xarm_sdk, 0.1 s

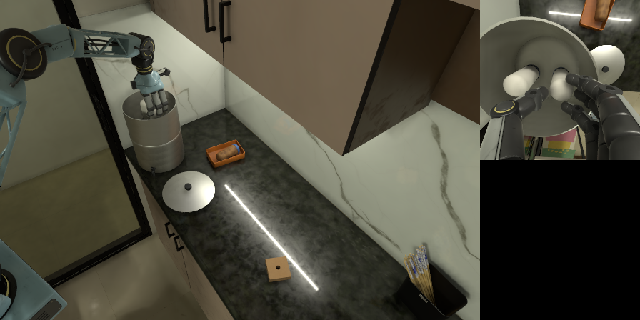R 869 291 321, 0 0 -100, -32 -95 0, 47, tips 0 -33 175, 30 18 177, 0 37 178, -30 13 176. Camera 161 -621 1141, 58 39 -72, 56 -83 1
arm.set_servo_cartesian([869.3, 290.9, 321.0, -179.9, -0.2, -18.5])
arm.set_gripper_position(261)
arm.move_thumb(0.0, -33.2, 175.3)
arm.move_index(30.3, 18.3, 177.4)
arm.move_middle(0.0, 36.8, 178.0)
arm.move_ring(-30.3, 12.8, 176.2)

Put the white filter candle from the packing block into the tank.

arm.set_servo_cartesian([868.8, 293.3, 337.7, -179.9, 0.3, -6.5])
arm.set_gripper_position(333)
arm.move_thumb(0.0, -41.3, 175.3)
arm.move_index(30.3, 30.3, 177.4)
arm.move_middle(0.0, 44.8, 178.0)
arm.move_ring(-30.3, 25.8, 177.2)
